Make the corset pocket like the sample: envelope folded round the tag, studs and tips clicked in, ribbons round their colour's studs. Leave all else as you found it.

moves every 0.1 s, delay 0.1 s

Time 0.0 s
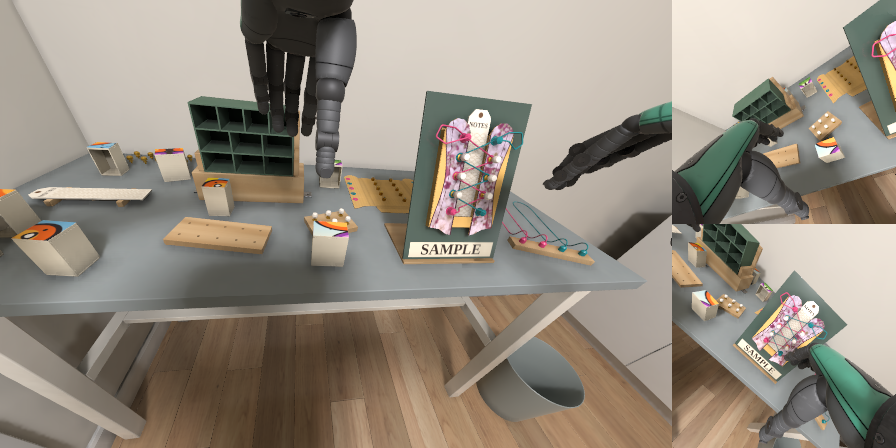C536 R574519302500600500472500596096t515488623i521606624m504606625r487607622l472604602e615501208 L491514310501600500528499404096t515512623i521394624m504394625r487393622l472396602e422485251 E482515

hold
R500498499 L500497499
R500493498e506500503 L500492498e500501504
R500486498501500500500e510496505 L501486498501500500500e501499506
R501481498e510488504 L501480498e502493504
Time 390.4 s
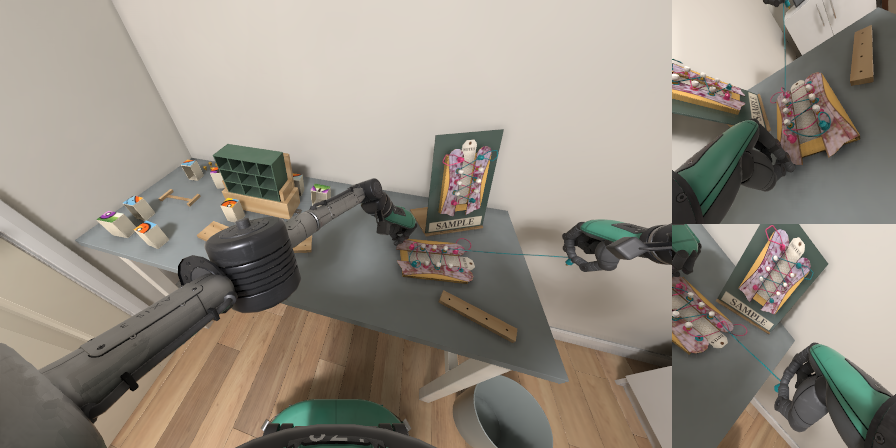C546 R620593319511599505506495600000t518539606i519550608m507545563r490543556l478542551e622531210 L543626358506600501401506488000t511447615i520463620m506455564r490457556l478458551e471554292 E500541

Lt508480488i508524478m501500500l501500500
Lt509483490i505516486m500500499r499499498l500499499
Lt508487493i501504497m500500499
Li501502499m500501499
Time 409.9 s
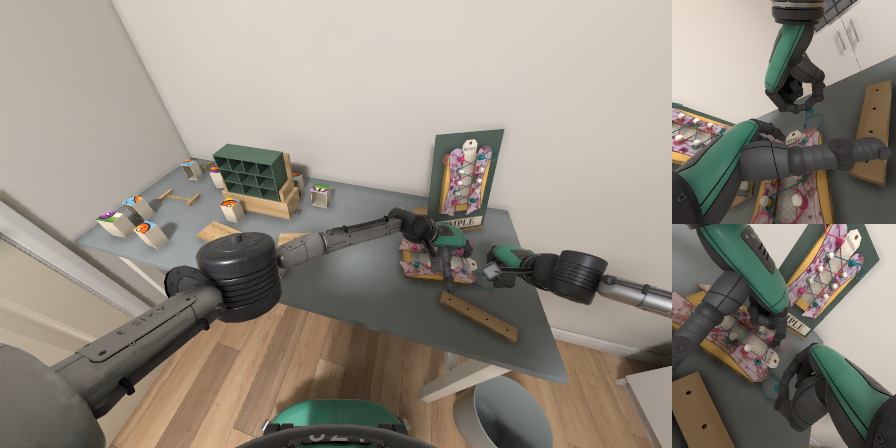C546 R592617323511599504515495599000t518539606i519550608m507545563r490543556l478542551e624533232 L572622337526596506406527479059t615504559i521404625m506456574r490460566l479461560e467562290 E500541

L503502498t505494487
Lt504493484
Lt503494486
L500500500
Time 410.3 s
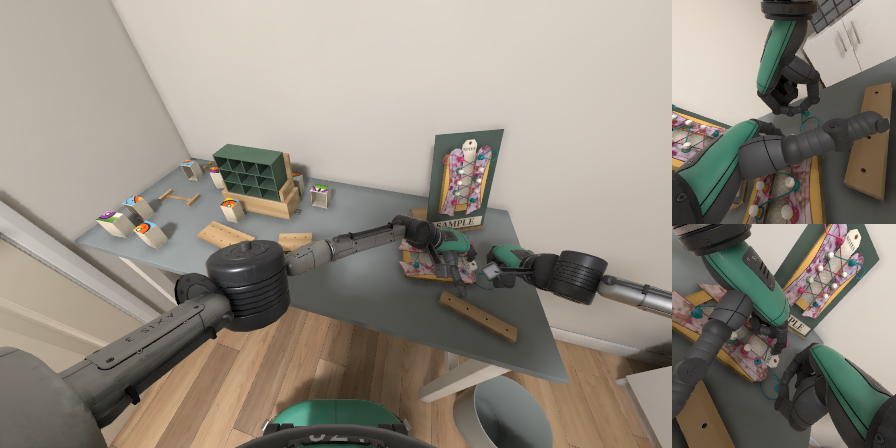C546 R592617323511599504515495599000t518539606i519550608m507545563r490543556l478542551e624533232 L573623336527596506406528479050t622495541i521404625m506456574r490460566l479461560e468563290 E500541

L501504499
L502508498
L502509499
L500508500
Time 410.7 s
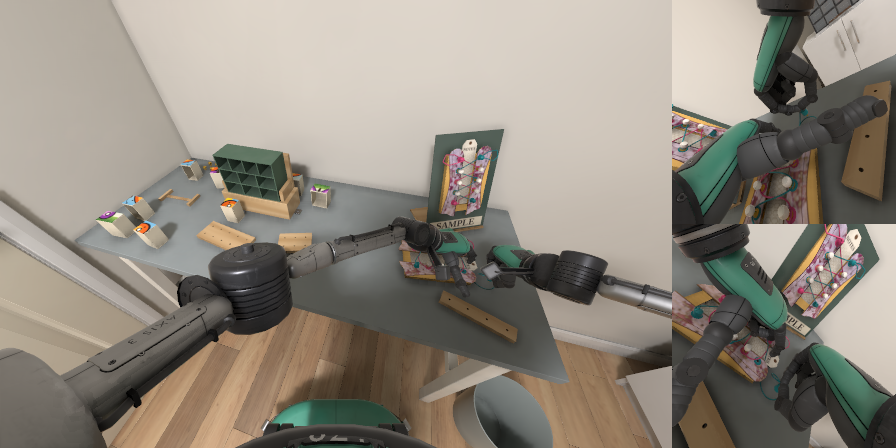C546 R592617323511599504515495599000t518539606i519550608m507545563r490543556l478542551e624533232 L574626336527596506406528479048t623493535i521404625m506456574r490460566l479461560e470564288 E500541

L498505500
L497502500
L494501501
R499500501 L491502502
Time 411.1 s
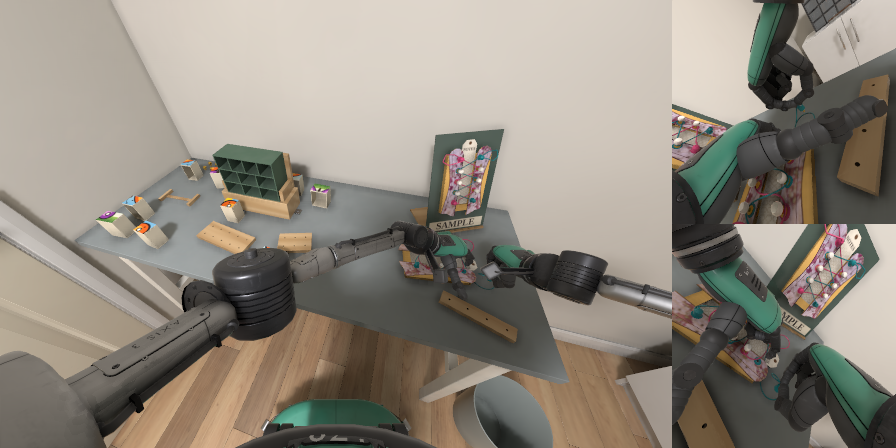C546 R592617323511599504515495599000t518539606i519550608m507545563r490543556l478542551e624533232 L573628336527596506406528479048t623493535i521404625m506456574r490460566l479461560e469565288 E500541

R495500505500501500500 L488502504
R491501509500502500500 L488501506
R489502511500502500500 L487501508
R489502512500502500500 L488501507e491499505
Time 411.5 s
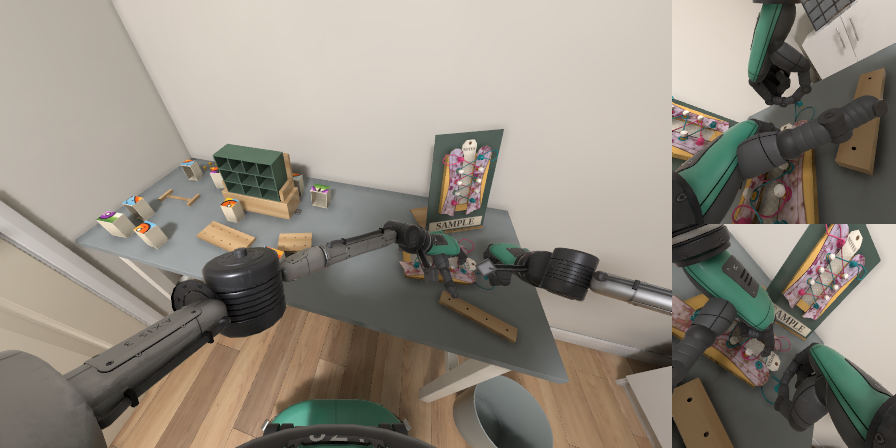C546 R589617326511599503517495598000t518539606i519550608m507545563r490543556l478542551e624533237 L568628338527596506406528479048t623493535i521404625m506456574r490460566l479461560e465566289 E500541

R490501512500502500500 L492500505
R490501511500502500500
R489501511500503500500
R490501510
